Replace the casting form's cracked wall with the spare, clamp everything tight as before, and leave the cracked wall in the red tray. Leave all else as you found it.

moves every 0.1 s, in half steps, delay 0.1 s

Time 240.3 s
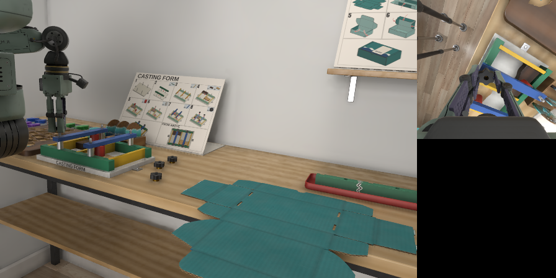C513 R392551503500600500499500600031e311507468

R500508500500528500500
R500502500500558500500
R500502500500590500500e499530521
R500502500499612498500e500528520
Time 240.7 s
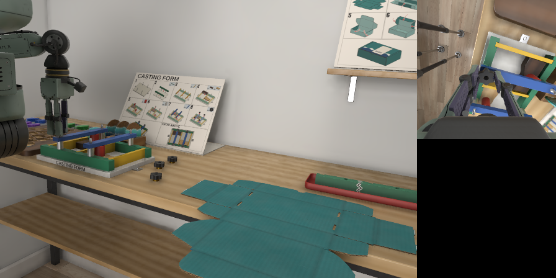C513 R392553503500600500538500592031e310513472

R500502500500616500500e501518514
R500502500500618500500e500508507
R500502500500618500500e500496497
R500502500500620500500e499494496
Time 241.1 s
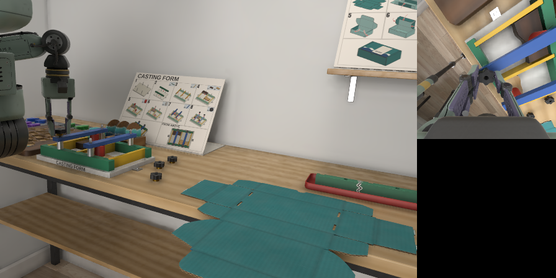C513 R392553503500600500591500542031e310515474

R500502500500618500500e499496496
R498502501500618500500e499498496
R498502501500616500500e500506503
R498502501500618500500e499510506
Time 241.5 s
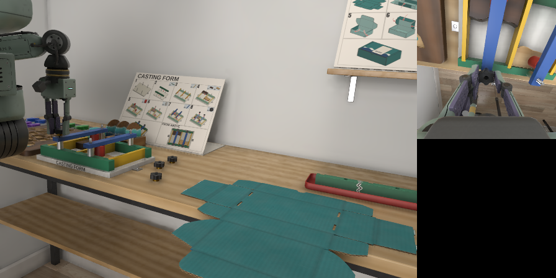C513 R392553503500600500591500458031e310514473

R498502501500616500500e500504503
R500502503500618500500e499494496
R500502503499616498500e498494494
R500502503499616498500e499498496
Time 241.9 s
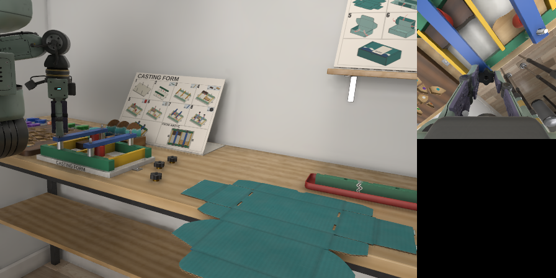C513 R392553502500600500517500402031e310515473

R500502503500618500500e499500498
R500502503500618500500e499508506
R500502503500618500500e499508506
R500502503500616500500e500500500
